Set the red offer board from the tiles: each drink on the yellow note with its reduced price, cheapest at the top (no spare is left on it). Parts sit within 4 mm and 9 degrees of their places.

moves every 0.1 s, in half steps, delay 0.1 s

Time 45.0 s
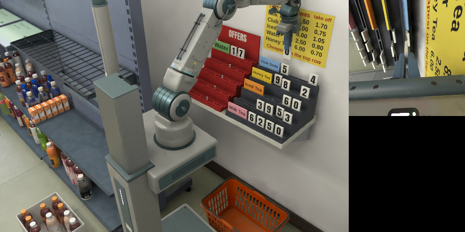C535 R608677614507600505573491567005e531606563

R423518588499500504500e470506539
R423518588
R423518590500500502500
R423518588
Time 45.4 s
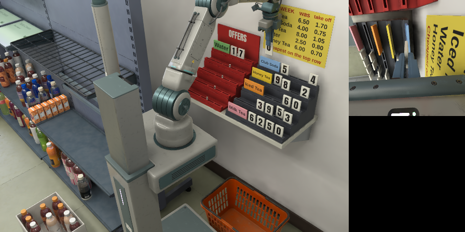C535 R593680632506600505573493567005e526608571

R428524585500500502500
R433532578
R451544560500500502500
R470548539
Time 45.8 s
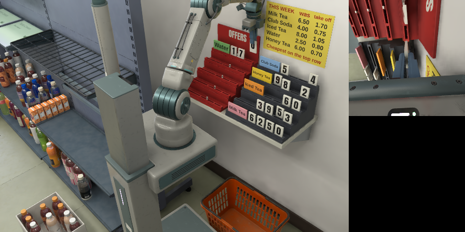C535 R580687648505600504573494568005e522612579

R488542518
R496530507
hold
R500504500
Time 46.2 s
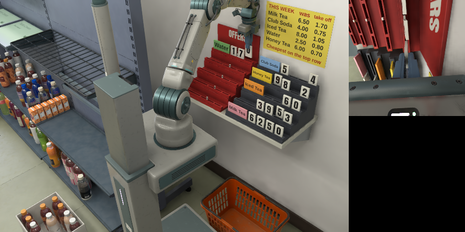C535 R578693651505600504574494567005e522615581

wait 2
R502510500
R502522500
R502528500
R502526500
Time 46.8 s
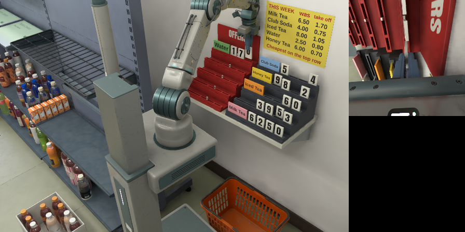C535 R578696651505600504574494567005e523615582

R502528500
R502528500
R502518500
hold
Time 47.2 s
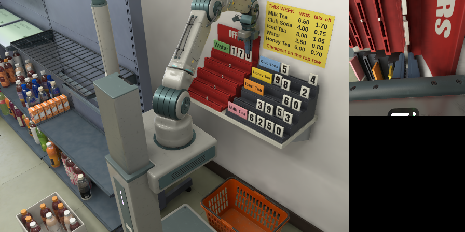C535 R579701651505600505574493567005e523617583

hold
hold
R500502500498500502525
hold
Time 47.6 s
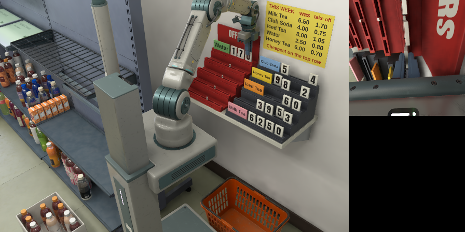C535 R579702651505600504574493567005e523617583

hold
hold
hold
hold
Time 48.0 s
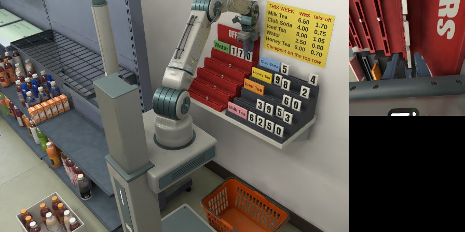C535 R579702651505600504574493567030e523617583

hold
hold
hold
R500490500500500500503
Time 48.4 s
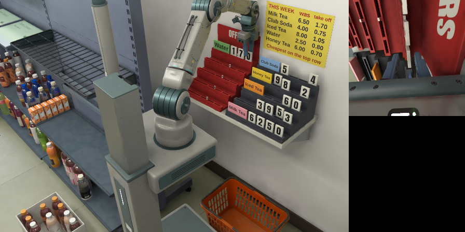C535 R579702651505600504574494567030e523617583

R502478498
R511462486
R522456470
R539460449
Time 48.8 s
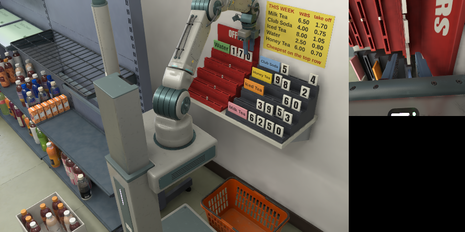C535 R580697649505600504574493567033e523614580

R552470433502500498500
R562480425503500496500e512476462
R562490425e513482468
R553508437500500498500
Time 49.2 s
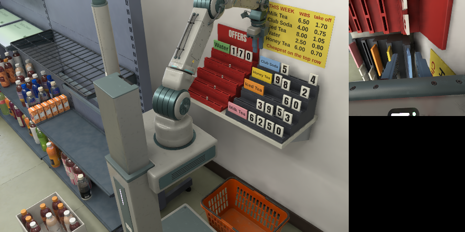C535 R590691636507600505573491567033e526610573

R544522454500500498500
R528530473500500498500
R513528488
R503518496
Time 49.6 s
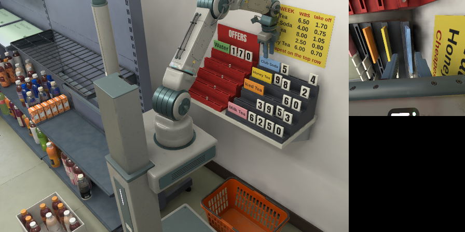C535 R598695627508600506573490567033e529610571

hold
hold
hold
hold
